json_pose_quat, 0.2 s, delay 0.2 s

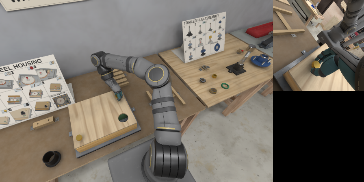R 450 40 901, 0 0 -100, -98 -21 0, 24, tips 13 20 104, 18 56 106, 3 57 105. Base. Camera 9 127 1483, 57 -26 -78, -41 -91 0
{"arm": {"position": [0.450, 0.040, 0.901], "rotation": [0.001, 0.777, -0.630, -0.002], "gripper": 0.024, "thumb": [0.013, 0.020, 0.104], "index": [0.018, 0.056, 0.106], "middle": [0.003, 0.057, 0.105]}, "base": [0.000, 0.000, 0.000]}

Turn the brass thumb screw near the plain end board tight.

{"arm": {"position": [0.449, 0.040, 0.902], "rotation": [0.001, 0.680, -0.733, -0.001], "gripper": 0.004, "thumb": [0.014, 0.037, 0.100], "index": [0.017, 0.044, 0.102], "middle": [0.003, 0.051, 0.103]}}
